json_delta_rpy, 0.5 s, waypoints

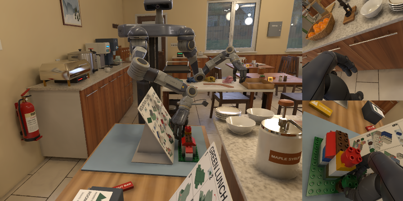R 499 -238 66, -1 0 -100, 31 -95 0, 23, tips 15 29 124, 24 67 126, 5 66 125, -10 42 56, -22 42 51. L 370 463 245, 0 0 -100, -97 24 -1, 42, tips 15 -18 124, 24 -75 126, 7 -75 125, -10 -40 66, -22 -40 59. Base. Camera 1182 -913 548, -78 56 -29, 59 81 -3

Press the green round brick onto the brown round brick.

{"right": {"position": {"x": 0.4, "y": 0.0, "z": -1.2}, "rotation": {"roll": 0.1, "pitch": 0.0, "yaw": 0.0}, "grip": 0.09, "thumb": {"thumb_x": 2.0, "thumb_y": 30.0, "thumb_z": -12.0}, "index": {"index_x": -1.6, "index_y": -15.8, "index_z": -4.9}, "middle": {"middle_x": 0.0, "middle_y": -16.6, "middle_z": -7.0}, "ring": {"ring_x": -0.1, "ring_y": 0.2, "ring_z": -0.1}, "little": {"little_x": 0.3, "little_y": 0.0, "little_z": -0.1}}, "left": {"position": {"x": 0.1, "y": 0.1, "z": -0.1}, "thumb": {"thumb_x": -0.7, "thumb_y": 0.1, "thumb_z": 0.0}, "index": {"index_x": 0.0, "index_y": 0.1, "index_z": 0.0}, "ring": {"ring_x": -0.1, "ring_y": -0.2, "ring_z": -0.4}, "little": {"little_x": 0.7, "little_y": -0.1, "little_z": -0.5}}, "base": {"forward": -0.1, "left": 0.1, "turn_left": 0.0}}
